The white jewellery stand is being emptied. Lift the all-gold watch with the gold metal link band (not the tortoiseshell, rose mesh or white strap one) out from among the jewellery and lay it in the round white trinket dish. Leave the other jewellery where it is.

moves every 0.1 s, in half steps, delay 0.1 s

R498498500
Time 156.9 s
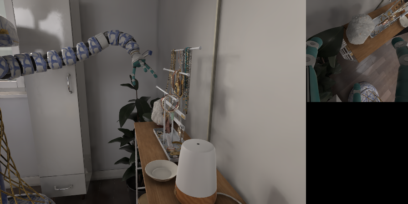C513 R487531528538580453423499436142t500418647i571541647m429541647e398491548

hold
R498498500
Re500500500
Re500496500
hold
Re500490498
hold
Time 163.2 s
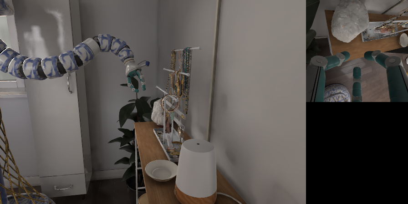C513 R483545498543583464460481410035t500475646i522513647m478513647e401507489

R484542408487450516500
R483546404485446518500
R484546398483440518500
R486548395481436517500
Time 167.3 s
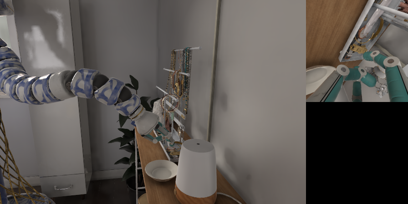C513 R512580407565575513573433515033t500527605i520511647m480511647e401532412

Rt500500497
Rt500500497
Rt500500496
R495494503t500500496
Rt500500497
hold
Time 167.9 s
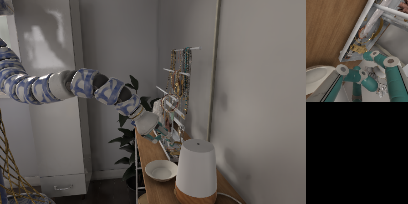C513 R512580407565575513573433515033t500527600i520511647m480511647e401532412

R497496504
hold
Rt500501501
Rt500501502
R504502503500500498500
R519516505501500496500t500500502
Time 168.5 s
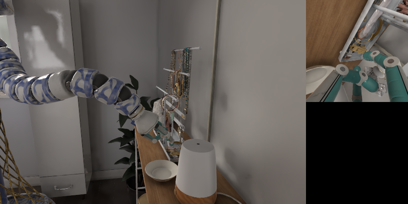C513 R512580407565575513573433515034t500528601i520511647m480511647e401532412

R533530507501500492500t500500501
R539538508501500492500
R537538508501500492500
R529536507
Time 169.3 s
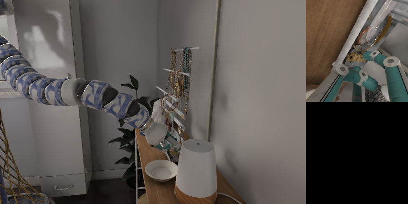C513 R521590408569571514570430514034t500528602i520511647m480511647e409535418

R498506498
R499502494
R497500491
R496500489
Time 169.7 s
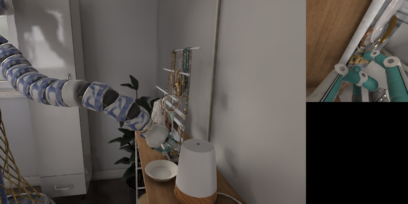C513 R522591407569571514570430514034t500528602i520512647m480511647e409535418

R496498489i499499500
Ri498499499
R496498499
R497500504i499499499
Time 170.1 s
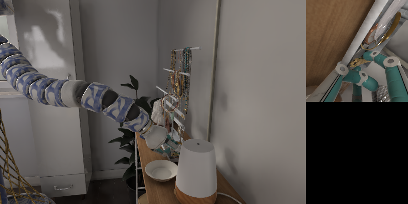C513 R521591405569571514570430514033t500528602i519511646m481512647e409535417

R497500508
R499502506m498499499
Ri501500500
R500500502i501501501m499500500
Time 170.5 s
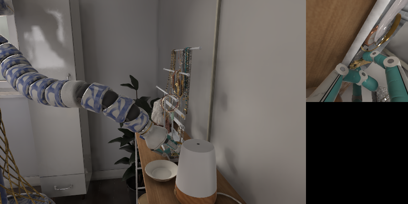C513 R521592406569571514570430514033t500528602i519511646m480511646e409535417

hold
Rm499500502
Rm499500502
Rm499500502
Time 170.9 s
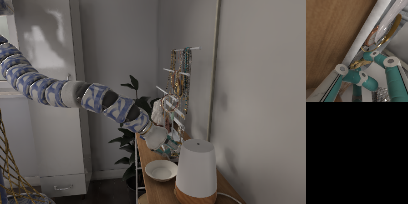C513 R521592406569571514570430514033t500528602i520511647m481512647e409535417

hold
Ri494497501m505496501
Rm505495501
Ri494497501m504494501
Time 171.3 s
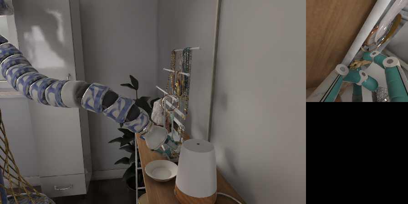C513 R521592406569571514570430514031t500528602i518511648m482512649e409535417

Ri495496500m504493500
R497502504500500500500i495496500m504492500
Ri495495500m505492499
Ri494495500
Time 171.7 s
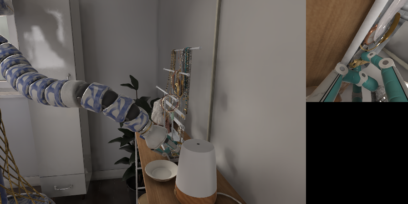C513 R521591406569571514569429514028t500528602i516509650m483510651e409535417

Ri493495499
hold
hold
R496500501i495496498
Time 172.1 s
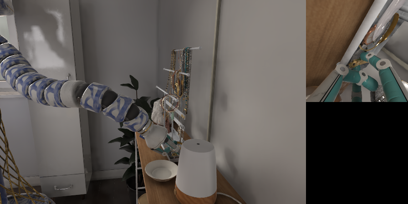C513 R521591406570570514569429514027t500528602i514508651m482509651e409536417

R492494501
R490488500
R488480502
R489476502i494498498
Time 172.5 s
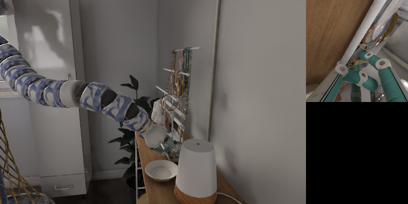C513 R521590406569571514569429514026t500528602i515506651m483505651e408536417

R492472501m505499499
R496472501i494498499m505499500
R498472500i494497499m505498500
R500478502
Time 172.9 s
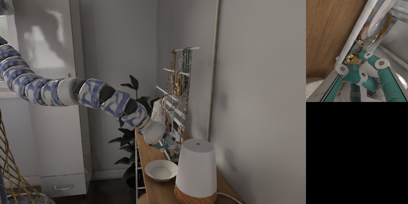C513 R519586406569571514570430514025t500528602i514505651m482504652e406534415

R500484502i494497498
hold
hold
hold
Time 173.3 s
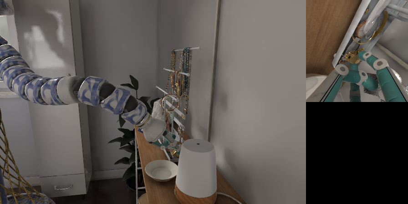C513 R520585406569571514570430514025t500528602i514503651m482502652e407534415

hold
Ri505504500m500502499
Ri504506500m497507500
Ri504507500m498509500
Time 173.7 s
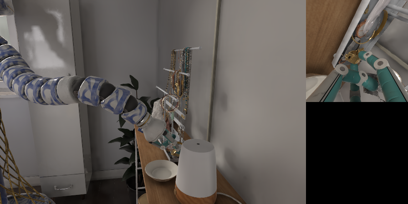C513 R520585406569571514570430514027t500528602i517506651m482504652e407534415

Ri504506500m497508500
Ri505504499m496505499
Ri505503499m496503499
Rm497502499
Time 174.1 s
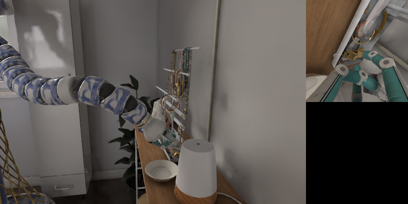C513 R520585406569571514570430514035t500528602i520511651m479512651e407534415

Ri501501498m499501498
hold
Ri499499498m501499498
Ri498499498m502499498
Rm503499497
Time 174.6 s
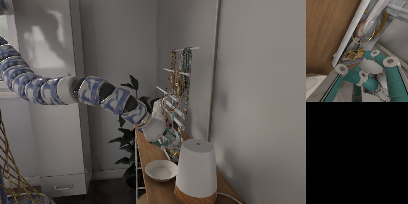C513 R520585406569571514570430514036t500528602i521512648m478513649e407534415

Rm502499498
hold
R498502502
R498510502
R500518500
R500522500
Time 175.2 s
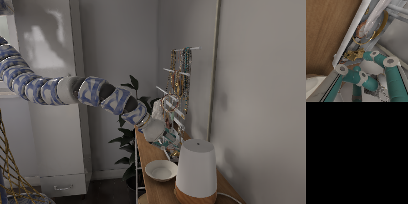C513 R520586406569571514570430514033t500528602i520511647m480511647e407534415

R500524500
R498526500
R496522501
hold
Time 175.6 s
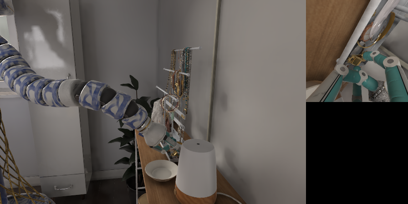C513 R520590406569571514570429514033t500528602i520511647m480511647e407536416

hold
hold
hold
hold
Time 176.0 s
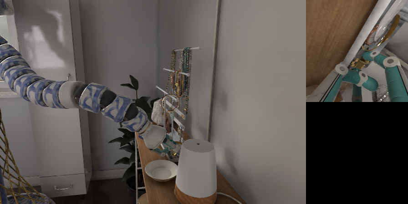C513 R520591406569571514570430514033t500528602i520511647m480511647e407536416

Ri493496500m506497501
Ri494497501
Ri494497501m506497501
Ri494497500m506496500
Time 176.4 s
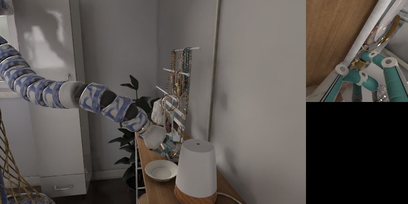C513 R520591406569571514570430514028t500528602i516509648m483510648e407536416

Ri494497500m506497500
Ri494497500m506497500
Ri493497499m507497499
Ri491497498m509497498
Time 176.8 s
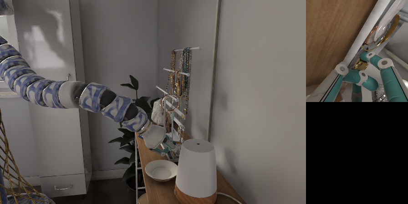C513 R520591406569571514570430514026t500528602i515508650m485508650e407536416

R500500502
hold
hold
R500492502
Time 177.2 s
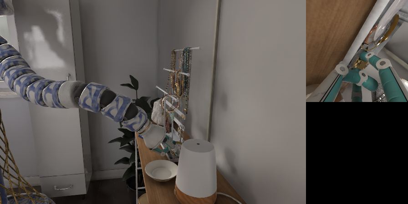C513 R520591406569571514570429514025t500528602i514507651m485508651e407536416

R500482502
R498472502
R496464501
R490456500i495498499m504500499
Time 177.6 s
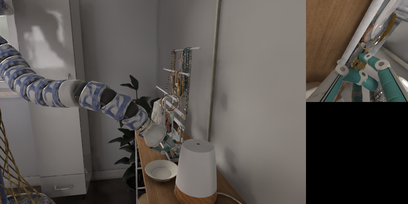C513 R520589406569571514570430514018t500528602i509506649m490506649e407535416

R482452497m505500499
R471454493i494498498
R464460494t500500498m505499500
R468476497t500499497i495499499m505499499
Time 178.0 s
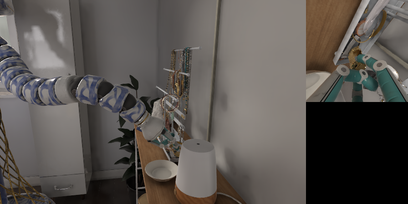C513 R517582405569571513570430514015t500528602i507504649m493506649e403534413

hold
hold
hold
hold
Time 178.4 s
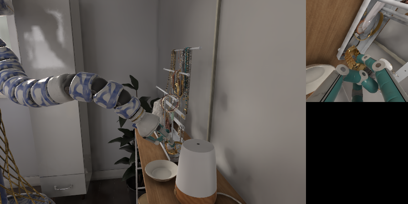C513 R514580405569571514570430514013t500527599i507504650m493505650e401535411

hold
hold
R498496500
hold
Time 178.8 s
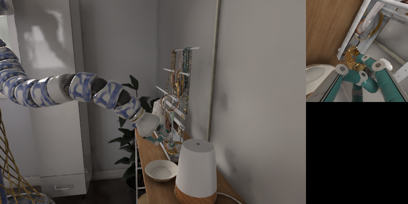C513 R514580405569571514570430514013t500527599i507504650m493505650e400535411

hold
hold
R481490493500500502500
R466484485499500504500
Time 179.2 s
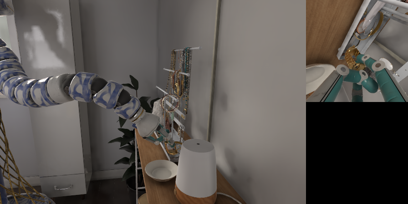C513 R514580405569571514570430514013t500527599i507504650m493505650e400534410

R457480465499500508500
R459476451498500512500
R468478434498498514500e505456468
R476482419497500518500
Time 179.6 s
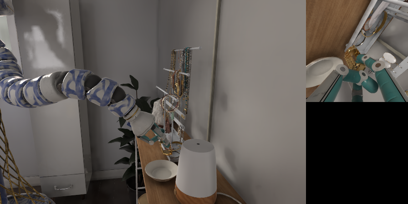C513 R508577398565574513573433514013t500527599i507504650m493505650e397531405

R483486412495500517500
R483496412495500519500
R487508429495500517500
R488522447498500514500
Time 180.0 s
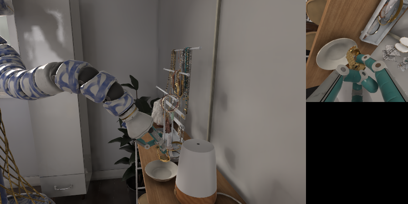C513 R505576386559580512578440516013t500527599i507504649m493505650e401524402

R490536472496500510500
R492540489497500506500
R488542496
R486536498
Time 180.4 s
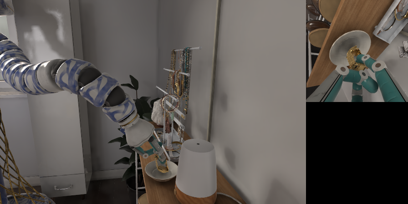C513 R504581379554583512582445516013t500527599i506504649m493505650e406521401

R486532498t500501501
R488526500
R492516501t500501502
hold
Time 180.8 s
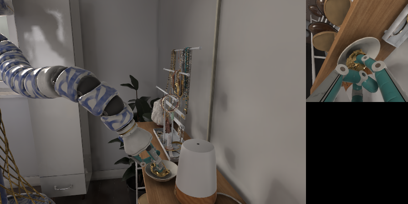C513 R502588378553584511582445517013t500528600i506504649m493505650e404525401

Rt500499499
Rt500499498
hold
hold
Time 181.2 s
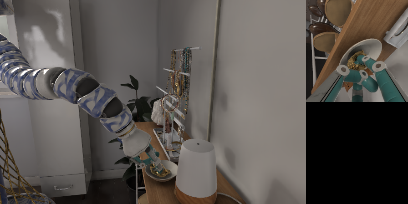C513 R502588378554584511582445517014t500528600i505505649m493506650e404526401

hold
Ri503502500m498500499
Rt500500501i506503500m493502500
Rt500501502i506503500
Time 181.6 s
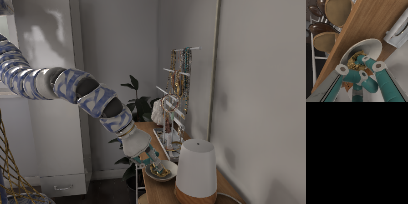C513 R502588378554584511582445516015t500527599i506506649m492507649e404526401

Ri507503500m492500500
Ri507502500m491499500
Rt500499498i507501499m493501499
R497498504i509502501m494504499
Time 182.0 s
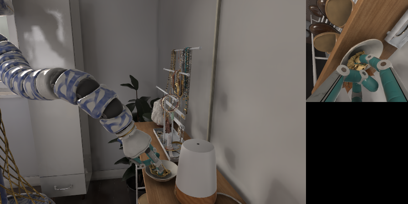C513 R502589378553584511582445516024t500528601i511509648m485507649e404526401

Ri511506502m495505499
Ri510508503m495505499
Ri508506501m495504499
Rt500501501i506503499m494504499
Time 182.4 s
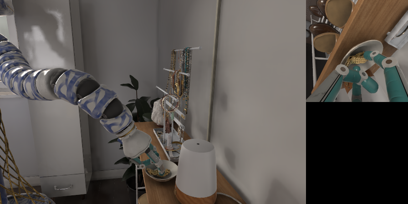C513 R502589378553584511582446517037t500527599i523515650m478512647e404526401

Ri506502498m493504499
Rt500501502
Ri502500498
R496486501t500500502m499501500
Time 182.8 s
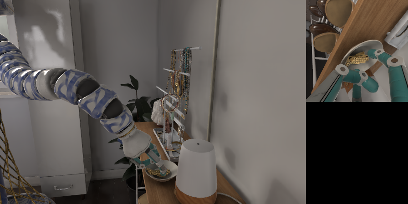C513 R502589378553584511582446517047t500528600i529517649m472516646e404526401

R492468501
R484448499500500498500t500500501
R476434496501500496500
R460424494501500492500
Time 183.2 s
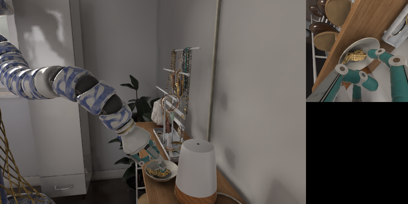C513 R501584378554584511582445517048t500528602i529517647m471517646e401525399

R444416493502500490500
R430416497504500488500
R425414498504500488500
R427424501506498489500
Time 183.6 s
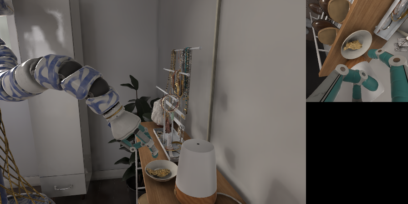C513 R494572377558581510580441516048t500528602i529517647m471517646e391524393

R435432500506498491500
R449450500505498493500
R470470499503498494500
hold
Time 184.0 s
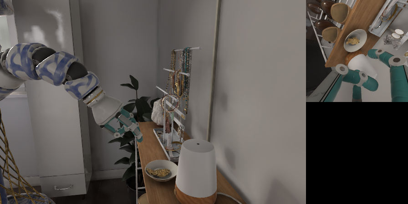C513 R484561377562578511576437515048t500528602i529517647m471517646e377523385

hold
R496494501
hold
hold
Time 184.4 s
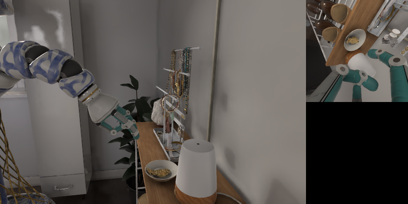C513 R482559377563577512575436515048t500528602i529517647m471517646e375523383

hold
hold
hold
R498498502
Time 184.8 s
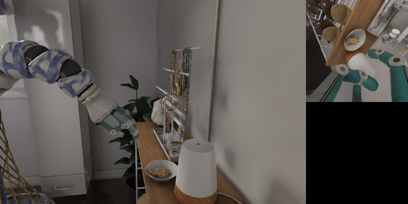C513 R482559377563577513575436515048t500528602i529517647m471517646e375523383

hold
hold
hold
hold
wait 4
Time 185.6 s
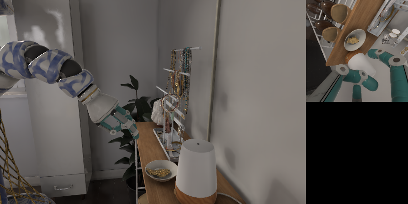C513 R482559377563577513575436515048t500528602i529517647m471517646e375523383

done
